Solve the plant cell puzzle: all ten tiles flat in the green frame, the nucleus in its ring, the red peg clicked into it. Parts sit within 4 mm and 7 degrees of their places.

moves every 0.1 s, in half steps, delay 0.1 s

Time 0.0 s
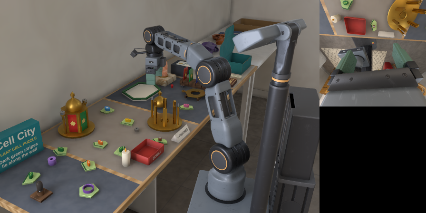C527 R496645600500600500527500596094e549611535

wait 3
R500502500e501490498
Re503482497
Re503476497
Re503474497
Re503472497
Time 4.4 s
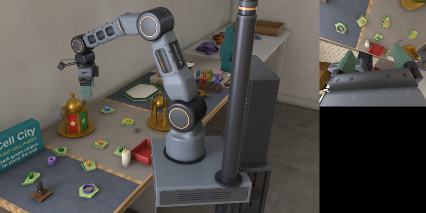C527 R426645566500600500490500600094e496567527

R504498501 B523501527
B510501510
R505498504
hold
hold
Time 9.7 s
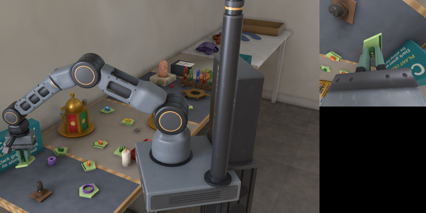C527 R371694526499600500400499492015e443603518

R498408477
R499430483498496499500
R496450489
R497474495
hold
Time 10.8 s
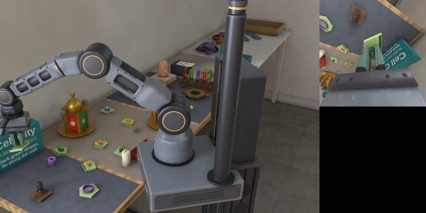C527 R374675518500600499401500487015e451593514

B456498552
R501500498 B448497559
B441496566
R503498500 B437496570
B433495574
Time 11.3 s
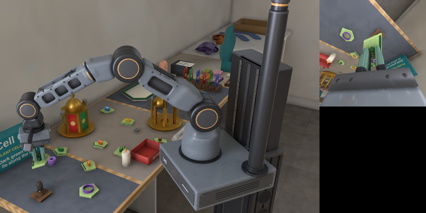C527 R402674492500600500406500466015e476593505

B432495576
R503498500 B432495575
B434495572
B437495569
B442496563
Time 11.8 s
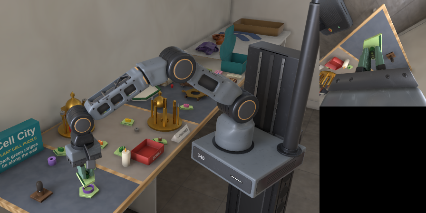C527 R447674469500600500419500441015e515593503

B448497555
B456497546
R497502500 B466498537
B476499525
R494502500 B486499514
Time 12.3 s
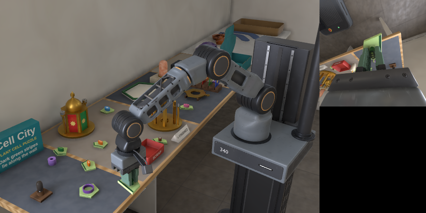C527 R479674462499600500431500427015e542593508

R496500502 B493499505
B492499497
B483499489
B472500480
R502496504 B462500470
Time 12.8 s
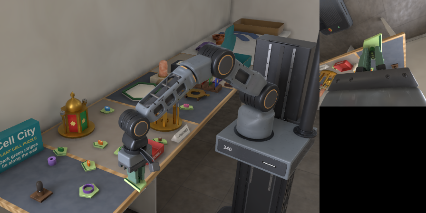C527 R483675468500600500431500427015e547593513

B453501463
R500500503 B445502458
B439503453
B435503451
R500498500 B432503451
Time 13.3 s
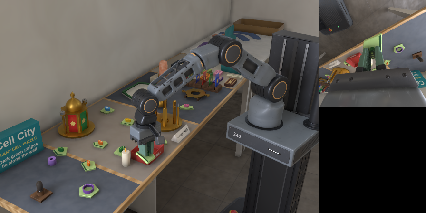C527 R490675507500600500422500437015e558593540

B431504450
B432504450
B435504453
B438503459
B444503463
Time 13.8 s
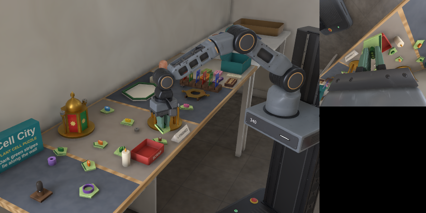C527 R507674555500600500412500452015e580593576

B452503469
B461502474
B470502483
R501500496 B480501489
B490501495
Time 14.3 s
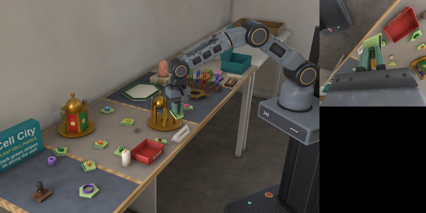C527 R521674581500600500408500461015e598593596

R497502497 B499501497
B506501490
B512501479
B516501466
R499500502 B520500457
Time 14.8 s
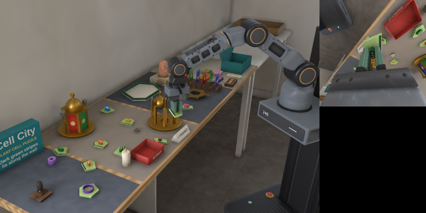C527 R519674585500600500407500464015e597593599

R500500503 B524500449
B528499442
B532499434
R499500502 B536498426
B538498422
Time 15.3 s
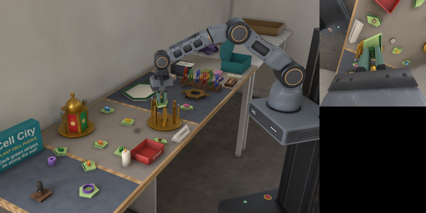C527 R502674610500600500401500483015e583593608

R499500502 B540497417
R500500503 B542497414
B544496412
B544496411
B544496412
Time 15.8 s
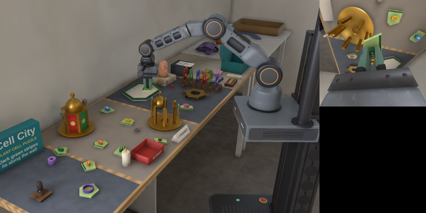C527 R486674654500600500401500513015e563593627

B544496415
B543496417
B541496420
B539496425
B537496432
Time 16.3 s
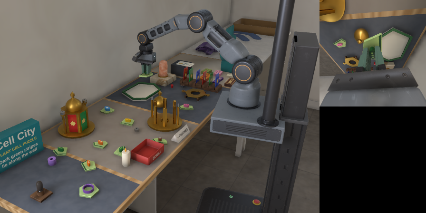C527 R485674702500600500409500542015e549593653

B534497439
B530497447
R500498497 B525497454
B521498462
B517498471
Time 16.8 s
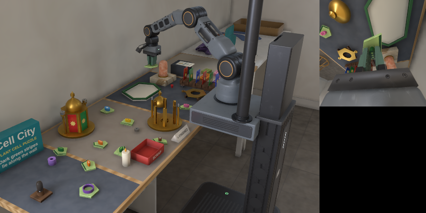C527 R492674735500600500421500561015e545593675

B513498479
R498500499 B508498486
hold
hold
hold
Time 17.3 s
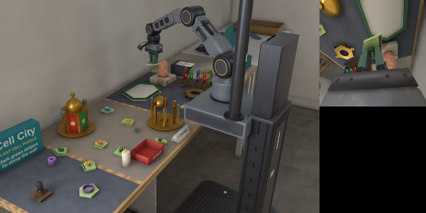C527 R493674743500600500424500565015e543593682

R500500500
hold
hold
hold
hold
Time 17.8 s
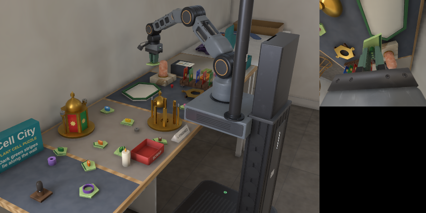C527 R494674743500600500424500565015e543593682

hold
B500500500
B500500506
B500500520
R498500499 B500500539
B500500555
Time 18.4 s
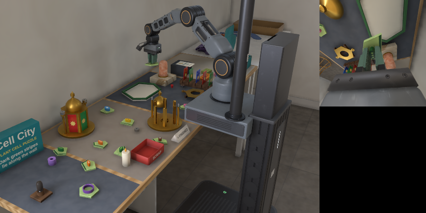C527 R490674740500600500422500562015e542593681

R497500497 B500500563
B500500563
B501500555
B501500542
R502500501 B501500525
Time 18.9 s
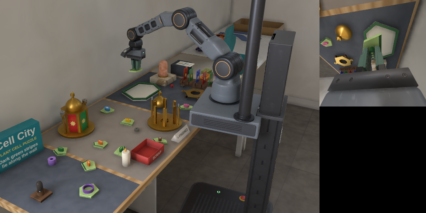C527 R467674714500600500410500544015e531593668

hold
R503498503
hold
hold
hold
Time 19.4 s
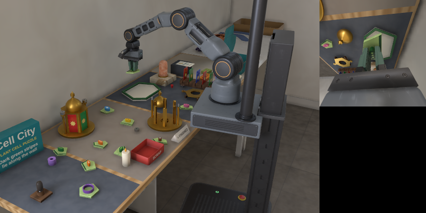C527 R465674711500600500409500542015e530593665

hold
B503500504
B513500517
B526501537
R493502499 B537502557
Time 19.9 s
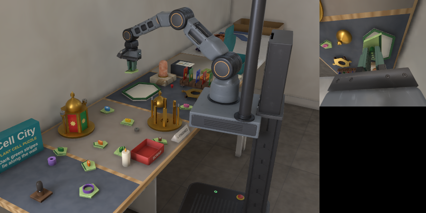C527 R461674710499600500408499540015e527593666

R494502495 B542503566
B540503561
B531502548
B517502527
R506498502
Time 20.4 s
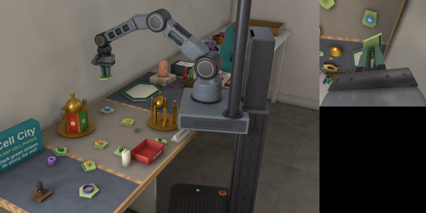C527 R428675687500600500402500522015e502593657

R506496505
R502498504
hold
hold
hold
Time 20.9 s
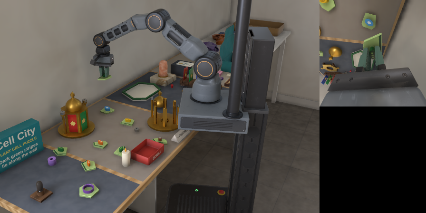C527 R428674687500600500402500521015e500593656

hold
hold
R515512526500504500500 B500500500
R528524556500506500500
R543536585500510500500
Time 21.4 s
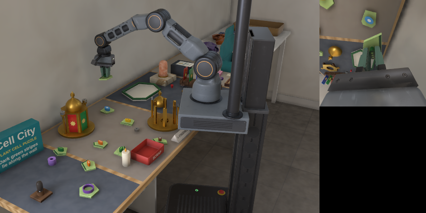C527 R430676691500600500403500523015e501593657

R549542599500512500500
R554546605500514500500
R554546608500514500500
R556544607502512501500
R556544607503512500500
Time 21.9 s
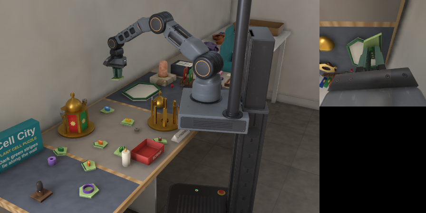C527 R443688718500600500406500534015e504599671

R554544605501512498500
R553546604500514500500
R549542593500512500500
R541534578502510501500
R528524559502506501500
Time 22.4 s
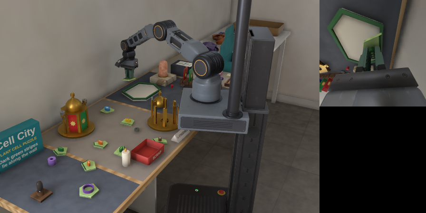C527 R458699744500600500410500544015e508612686

R520516541500504500500
R510508522
R505504507501502498500
hold
hold
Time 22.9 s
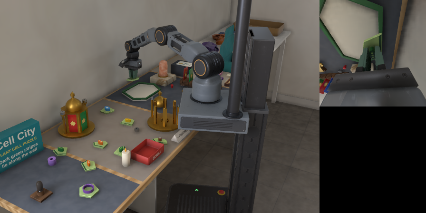C527 R462703752500600500412500547015e511620691

R498498499
hold
R498498499
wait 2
R501518498
R504540498
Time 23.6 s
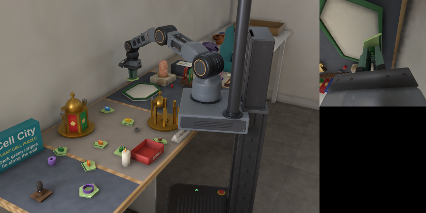C527 R461702752500600500412500547015e510620690

R504552498
R502546501
R500534500
R500522500
R500510500
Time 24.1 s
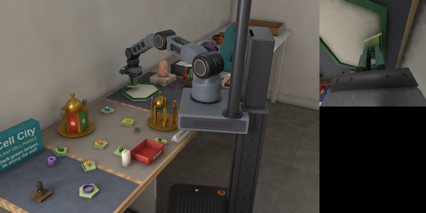C527 R462714751500600500412500547015e510626692

hold
R500500500
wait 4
R502502501
hold
hold
hold
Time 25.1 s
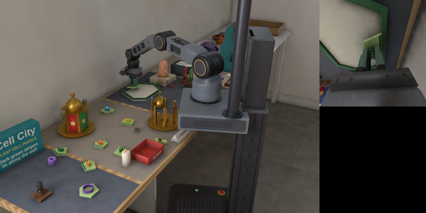C527 R462715752500600500412500547015e510628692

R500506497
R500514497
R500518497
R498514499
R497510500
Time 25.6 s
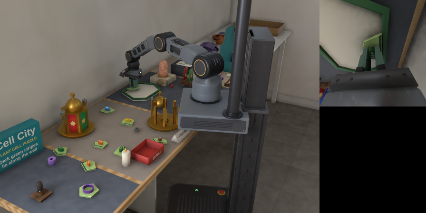C527 R462718751500600500412500547015e509629692

R497508503
R497508503
R499508502
hold
hold
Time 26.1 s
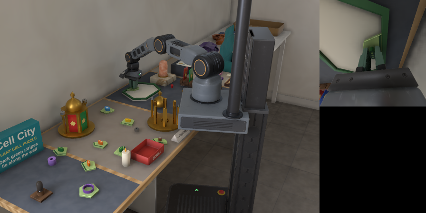C527 R461720751500600500412500547015e509632692

R500500500500500500520
hold
R500498500
hold
hold
hold
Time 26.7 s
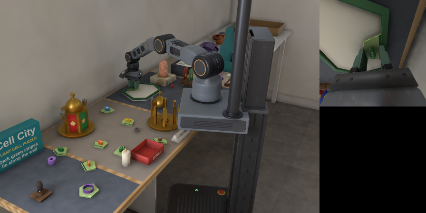C527 R461719751500600500412500547035e509632692

R500500500
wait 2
R500474500
R498448493500502500500
R493426462502512501500
R486420427500524500500
R482430399500534500500
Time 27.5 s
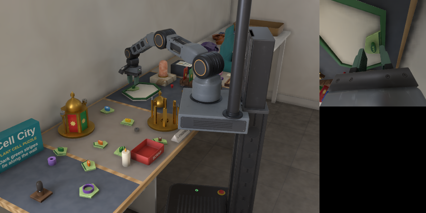C527 R461710748500600501414500550035e509621690

R481452382498538499500
R478468372498540499500
R477476371498542499500
R478482370500542500500
R478486370500542500500
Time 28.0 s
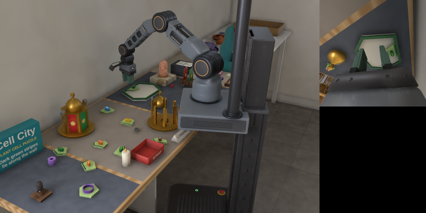C527 R455697718500600501436499577035e508597674

R478490370498542499500
R475492370497542500500
R475494370499542502500
R475496370500542500500
R477500368498542499500
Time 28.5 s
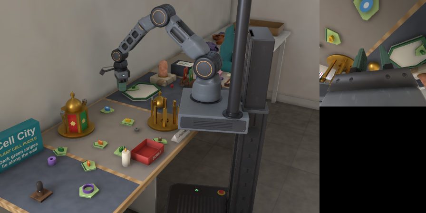C527 R449694683500600501470499595035e506587656

R475502370498542499500
R477502371500540500500
R477504371499540502500
R477506368497542500500
R475510370498542499500
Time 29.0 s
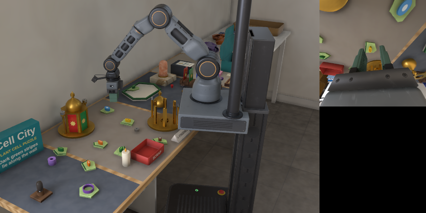C527 R443695649500600501508499600035e503585640

R475512370500542500500
R477514371500542500500
R477518371499542502500
R477524374499540502500
R478526388499536502500
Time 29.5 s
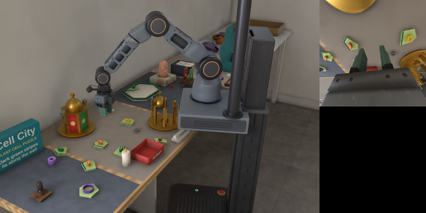C527 R437698614500600501545499589035e498590623

R482528408498530499500
R489532437498520499500
R492532461499512502500
R496520483
hold
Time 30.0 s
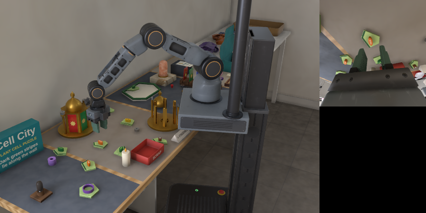C527 R433705593500600501565499576035e494600611

hold
hold
R500500500
R498514499500498500500
R497538497500492500500
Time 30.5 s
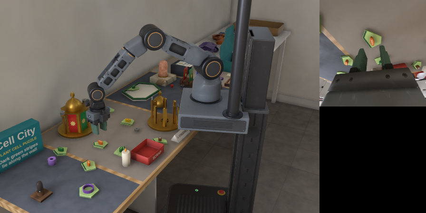C527 R432706592500600500565500576035e494601611

R497556497500490500500
R498560499500494500500
R500552500
R500538500
R500520500
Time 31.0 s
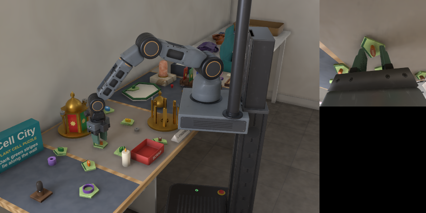C527 R432720592500600500562500579035e489610610

hold
hold
R500500500
hold
R500500500500500500465
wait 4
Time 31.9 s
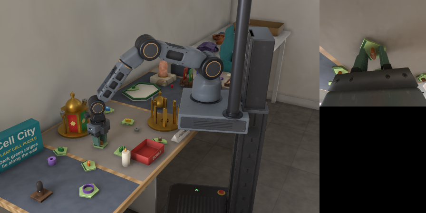C527 R432722592500600500562500579026e489611609

hold
hold
hold
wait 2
R500474500
R502446504500498500500
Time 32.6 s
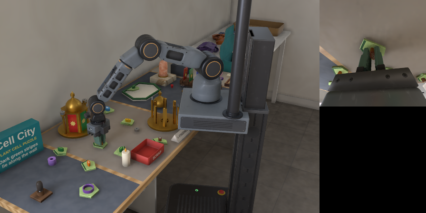C527 R432721592500600500562500579013e489611609

R511420530500490500500
R521410564500482500500
R532420591498474499500
R539442611501468498500
R541462621501464498500
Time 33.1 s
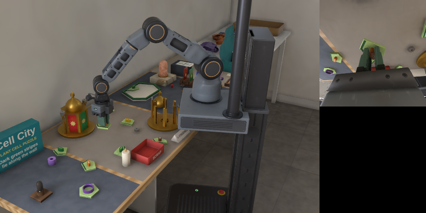C527 R437701606500600499549501587013e496594617

R543470625501464498500
R544478626501464498500
R544484626500462500500
R544490626500462500500
R544492629501464498500
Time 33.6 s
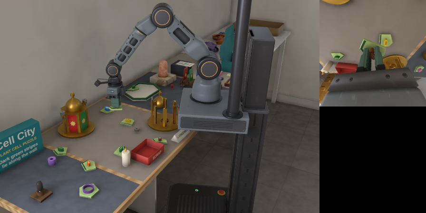C527 R449695639500600499517501599013e505582634

R544496629501464498500
R544498629503462500500
R544502629502462501500
R544506629500462500500
R544510629501462498500
